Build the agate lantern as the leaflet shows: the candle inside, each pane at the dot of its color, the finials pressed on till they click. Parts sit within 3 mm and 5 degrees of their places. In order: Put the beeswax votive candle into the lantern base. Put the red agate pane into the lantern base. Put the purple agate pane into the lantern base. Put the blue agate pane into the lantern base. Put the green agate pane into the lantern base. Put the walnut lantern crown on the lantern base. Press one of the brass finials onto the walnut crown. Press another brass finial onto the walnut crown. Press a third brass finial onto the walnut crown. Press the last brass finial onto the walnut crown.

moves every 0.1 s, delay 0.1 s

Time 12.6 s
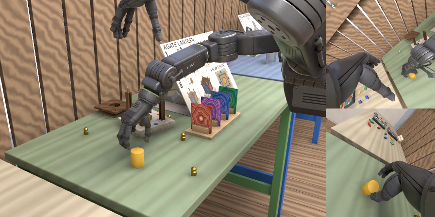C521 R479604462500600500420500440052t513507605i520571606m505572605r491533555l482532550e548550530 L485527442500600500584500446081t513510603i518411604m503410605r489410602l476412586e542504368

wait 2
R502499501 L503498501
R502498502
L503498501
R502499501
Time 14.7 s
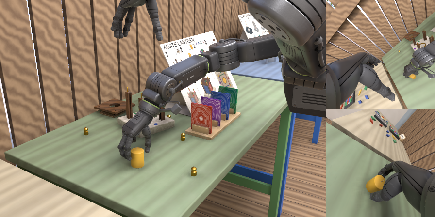C521 R479613463500600499420500439051t513507605i520571606m505571605r491533555l482532550e550558530 L485526442500600500584500446081t513510603i518411604m503410605r489410602l476412586e542504368

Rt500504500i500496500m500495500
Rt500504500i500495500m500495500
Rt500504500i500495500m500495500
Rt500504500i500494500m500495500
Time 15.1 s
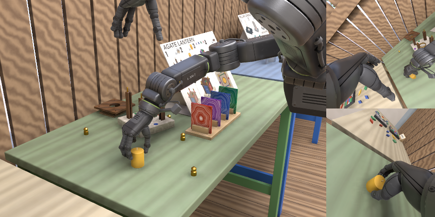C521 R479612463500600500420500439040t513513605i520566606m505565605r491533555l482532550e550558530 L485526442500600500584500446081t513510603i518411604m503410605r489410602l476412586e542504368

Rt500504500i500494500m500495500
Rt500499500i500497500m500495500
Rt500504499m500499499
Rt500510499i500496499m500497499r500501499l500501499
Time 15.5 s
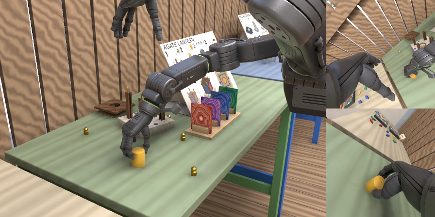C521 R479612463500600499420500439034t513514605i520561606m505560606r491533555l482532550e550558530 L485526442500600500584500446081t513510603i518411604m503410605r489410602l476412586e542504368

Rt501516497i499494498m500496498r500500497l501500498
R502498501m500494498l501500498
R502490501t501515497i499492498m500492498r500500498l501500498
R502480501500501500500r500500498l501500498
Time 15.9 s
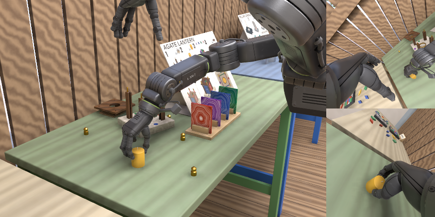C521 R479612463500600500420500439032t513516604i520561605m505560605r492533553l482533548e550558530 L485526442500600500584500446081t513510603i518411604m503410605r489410602l476412586e542504368

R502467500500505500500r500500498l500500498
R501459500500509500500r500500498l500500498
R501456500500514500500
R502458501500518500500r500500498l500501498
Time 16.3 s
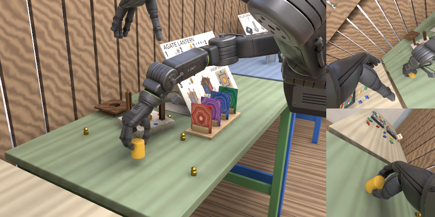C521 R479603463500600500417500444031t513516604i520560605m505560605r492533551l482533546e549553531 L485526442500600500584500446081t513510603i518411604m503410605r489410602l476412586e542504368

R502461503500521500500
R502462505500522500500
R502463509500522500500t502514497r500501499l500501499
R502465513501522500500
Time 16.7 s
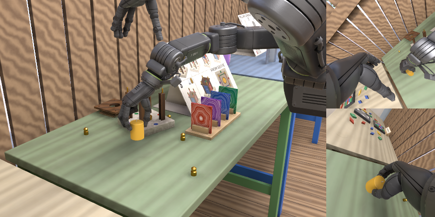C521 R479589463500600499407500464031t513516604i520560605m505560605r492533549l482534544e548543532 L485526442500600500584500446081t513510603i518411604m503410605r489410602l476412586e542504368

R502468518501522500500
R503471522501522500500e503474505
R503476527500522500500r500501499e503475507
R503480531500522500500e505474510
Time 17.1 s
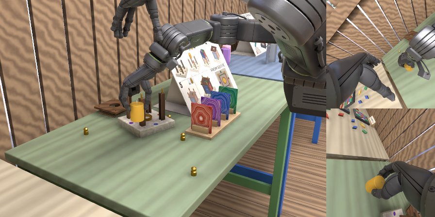C521 R479578469500600500400500491031t514516605i520560605m505560605r492534548l482535543e548535533 L485526442500600500584500446081t513510603i518411604m503410605r489410602l476412586e542504368

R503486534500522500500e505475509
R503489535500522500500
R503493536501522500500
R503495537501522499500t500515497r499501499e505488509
